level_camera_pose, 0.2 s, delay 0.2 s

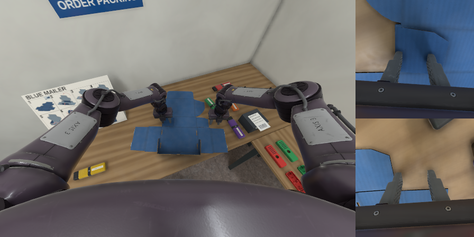R 241 736 435, 0 100 0, 100 0 -3, 40. L -75 738 448, 14 99 -1, 99 -14 -3, 39. Base. Head 0 57. Camera 757, 0 84 54, 100 0 0
R560684359500600500600500497040 L481685362514599499599486497039 B500500500 E500500

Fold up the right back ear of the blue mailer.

R561687360500600500600500498040 L481686362515599499599485497040
